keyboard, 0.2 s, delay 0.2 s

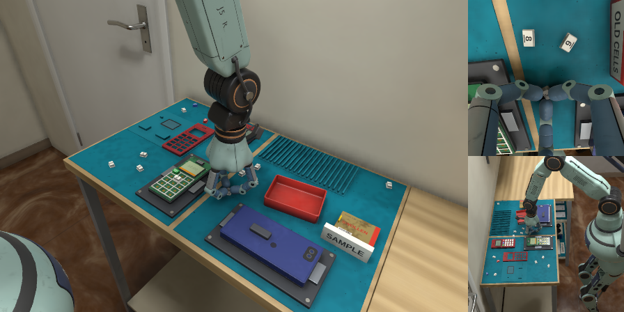R 5 466 477, 0 100 1, 31 1 -95, 9, tips 0 -13 132, 11 6 133, -11 6 132. Base. Camera 471, 2 61 79, 100 -4 0

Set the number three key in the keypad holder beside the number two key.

> a10 r19 w1 q6 x9 thumb 0 1 -1 index -1 -1 -1
